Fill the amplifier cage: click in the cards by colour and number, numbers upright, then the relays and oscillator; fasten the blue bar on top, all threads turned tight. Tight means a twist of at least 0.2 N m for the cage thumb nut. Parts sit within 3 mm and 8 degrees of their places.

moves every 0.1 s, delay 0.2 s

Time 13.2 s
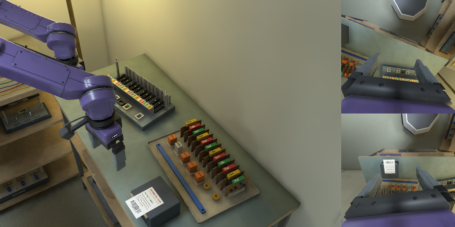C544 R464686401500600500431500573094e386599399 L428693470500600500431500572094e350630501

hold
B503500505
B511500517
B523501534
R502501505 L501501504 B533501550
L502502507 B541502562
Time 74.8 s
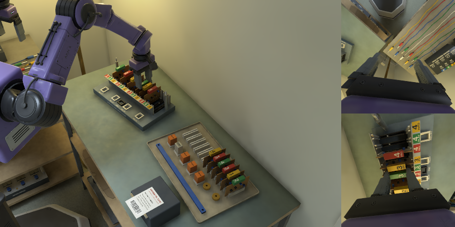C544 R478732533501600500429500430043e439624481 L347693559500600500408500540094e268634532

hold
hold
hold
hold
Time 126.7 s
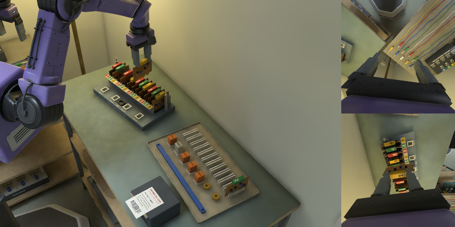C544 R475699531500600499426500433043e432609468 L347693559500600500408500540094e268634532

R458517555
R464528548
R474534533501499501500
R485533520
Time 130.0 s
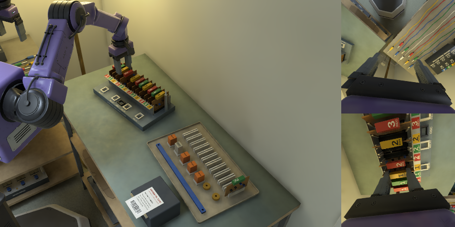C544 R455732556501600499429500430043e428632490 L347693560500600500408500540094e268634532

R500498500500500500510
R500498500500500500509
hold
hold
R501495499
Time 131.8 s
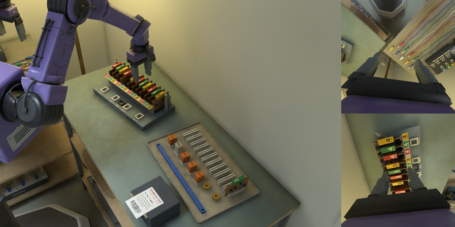C544 R481719523501600500426500433052e440613469 L347693559500600500408500540094e268634532

R543505442500504500500e522496476
R543505441500505500500
R543505441500505500503
R543505441500505500500
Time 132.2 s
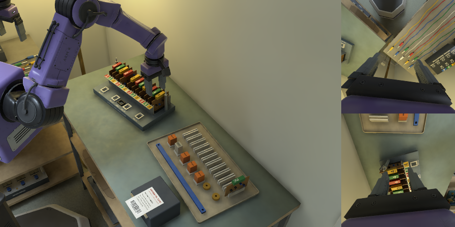C544 R494720504500600500423500437052e447611461 L347693559500600500408500540094e268634532

R543505441499505500500
R544506441499505500500
R544506441499505499500
R544505442500504499500
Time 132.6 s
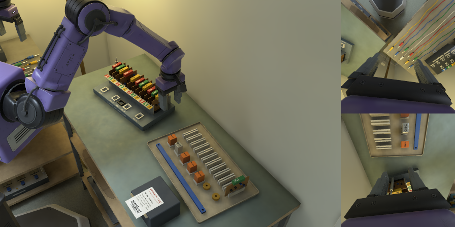C544 R508722486500600500419500441055e456612452 L347693559500600500408500540094e268634532

R543505441500504499500
R543505441500504500500
R543505441500504500500e523515475
R543505442500504500500e523518476
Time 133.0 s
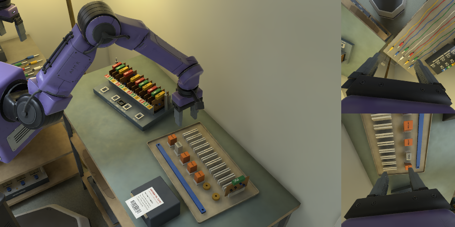C544 R522724468500600500417500445055e464615442 L347693559500600500408500540094e268634532

R543505442500504500500e523520475
R544505442499504499500
R544505441499504499500
R544505441
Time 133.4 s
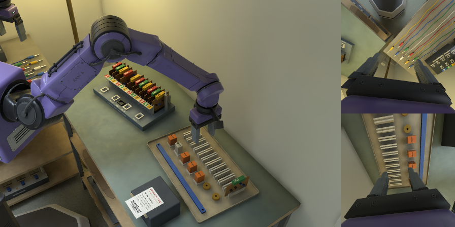C544 R536725449500600500414500449055e472621434 L347693559500600500408500540094e268634532

R542505442500502500500
R541506444
R536507451
R528509462500501499500
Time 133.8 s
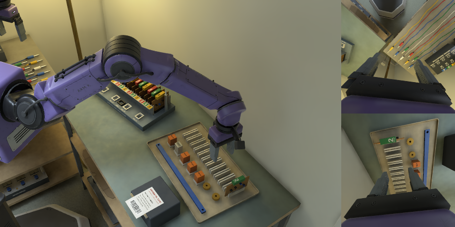C544 R550727431500600500413500451055e479631425 L347693559500600500408500540094e268634532

R519509475
R510506487
hold
hold
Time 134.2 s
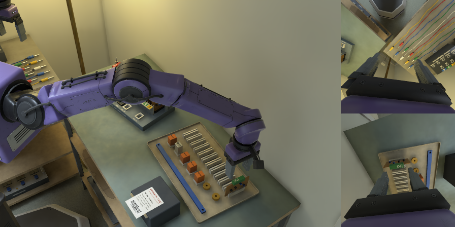C544 R559730419500600500412500452055e483640420 L348693559500600500408500540094e268634532

hold
hold
R500509500
R501518500
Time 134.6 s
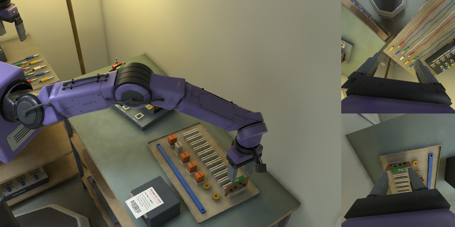C544 R560730418500600500412500452055e483641420 L347693559500600500408500540094e268634532

R500524500500501500500
R501522501
R500516500
hold
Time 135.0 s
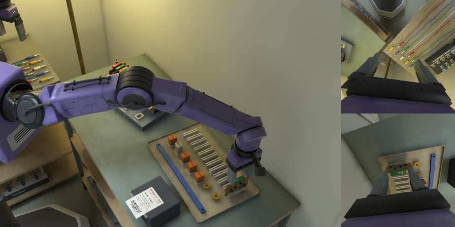C544 R560736418500600500412500453055e484644420 L347693559500600500408500540094e268634532

R500502500500500500500
R500500501500500500475
hold
R500500500
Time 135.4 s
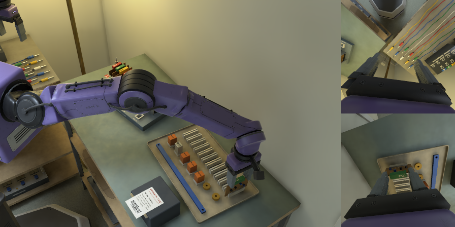C544 R560738418500600500412500453052e485645420 L347693559500600500408500540094e268634532

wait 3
R500490500
R499478501
R496463506
R489453514
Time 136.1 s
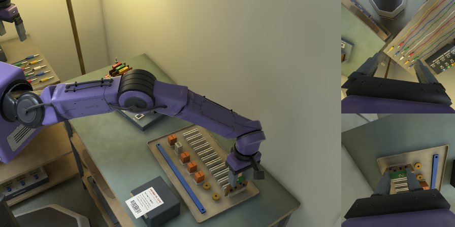C544 R560737418500600500412500453043e484644420 L348693559500600500408500540094e268634532

R479452528
R469457541
R461467551500499501500
R457475557500498501500
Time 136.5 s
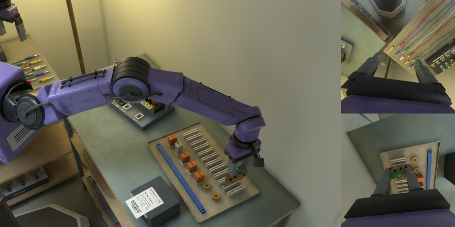C544 R556723424501600500412501453043e479631423 L347693559500600500408500540094e268634532

R455481560500497501500
R454485561500496501500
R453488562500495501500e470472530
R453490562500495501500
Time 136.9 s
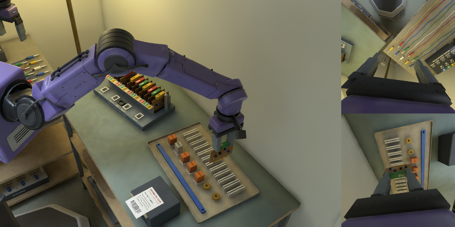C544 R543715441501600500413500451043e469618431 L347693559500600500408500540094e268634532

R453490563500495501500
R453490563500495501500
R453490563500495500500
R453491562500495500500
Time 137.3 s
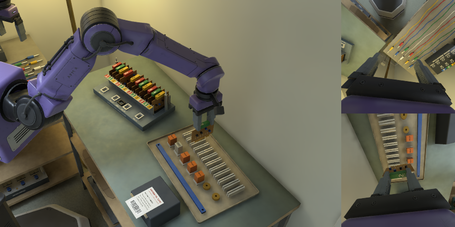C544 R529712460500600499415500447043e460611440 L347693559500600500408500540094e268634532

R453491562500494500500
R453491562500494501500
R453490562500494501500
R454490562501494501500e473496526
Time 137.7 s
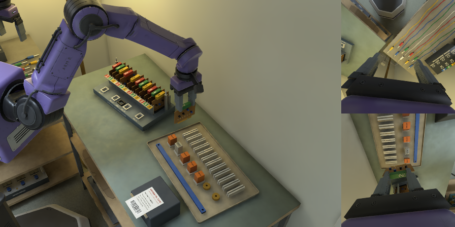C544 R514708480501600499419500442043e451607448 L347693559500600500408500540094e268634532

R454490562501494501500e474498526
R454490562501495501500
R454490562500495501500
R454490562500495500500
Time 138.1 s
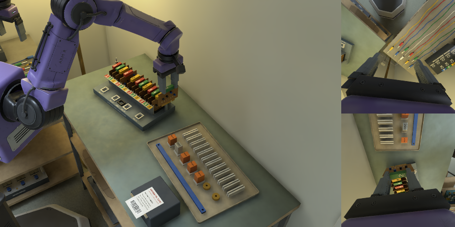C544 R500705500500600500422500437043e442606457 L347693559500600500408500540094e268634532

R454491562500495500500
R453492562501496500500
R453495562501496500500
R454500561501497501500e482517530
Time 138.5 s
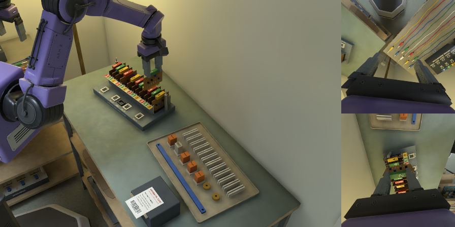C544 R485702519500600499426500433043e435608465 L347693559500600500408500540094e268634532

R457510558500497501500
R461519553
R471526539
R482528524501500500500
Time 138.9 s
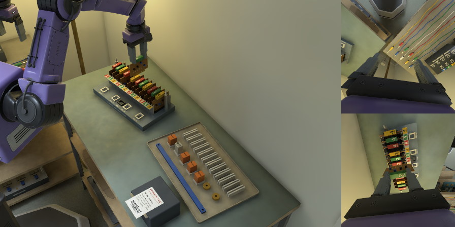C544 R471703538500600499428499430043e430614475 L347693559500600500408500540094e268634532

R491521511
hold
R499504501
hold
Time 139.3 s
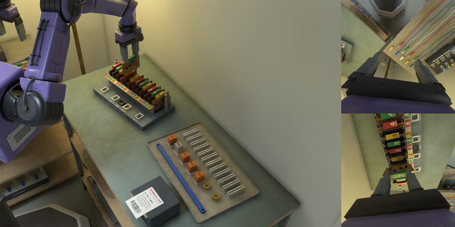C544 R464711546500600499428500430043e429619480 L347693560500600500408500540094e268634532

hold
hold
R501510499
R501520499
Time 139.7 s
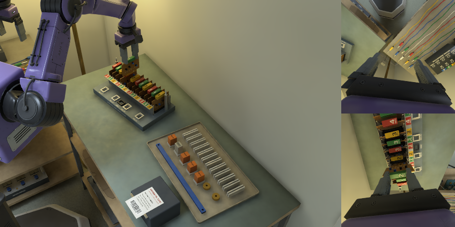C544 R464711546500600500428500430043e429619480 L347693560500600500408500540094e268634532

R501528499
R501530499500500499500
R501528500
R500525499
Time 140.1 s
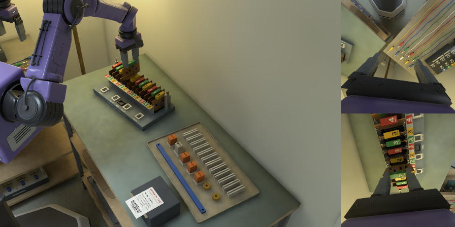C544 R465718546500600500428500430043e430622482 L347693559500600500408500540094e268634532

R500522499
R500521499
R500520500
R500520500
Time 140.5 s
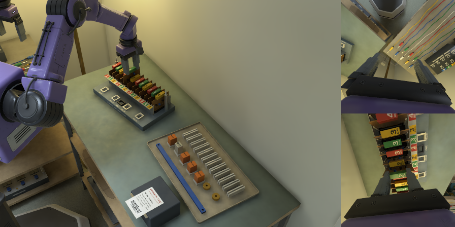C544 R465726546501600500428500430043e431625484 L347693559500600500408500540094e268634532

R500518500
R500516500
R500514500
R500515500
